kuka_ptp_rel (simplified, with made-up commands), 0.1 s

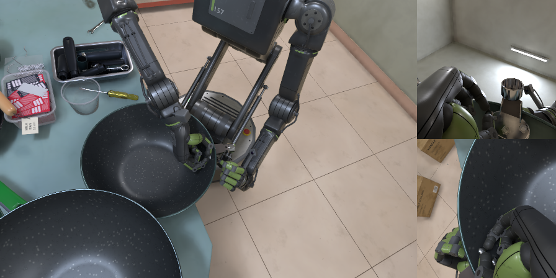R joints 100 5 -124 81 125 -22 84, 475 160 80, -43 77 -48, 77 3 -63, 0, tips 18 35 106, 19 56 108, 6 44 68, -10 41 60, -21 40 55. L joints 11 12 -10 56 0 83 88, 469 182 75, 32 -80 52, -38 -60 -70, 0, tips 18 -35 107, 19 -55 108, 7 -44 67, -10 -41 60, -21 -41 54. Torso joints 275. Camera 849 244 750, -53 -15 -83, -48 86 16

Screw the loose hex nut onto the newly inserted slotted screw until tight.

R: PTP_REL {A1 0.09, A2 -0.13, A3 -0.13, A4 0.10, A5 -0.03, A6 0.17, A7 0.21}
R: GRIP(0.5)
L: PTP_REL {A1 -1.34, A2 0.15, A3 -0.49, A4 2.10, A5 1.07, A6 -2.67, A7 2.44}
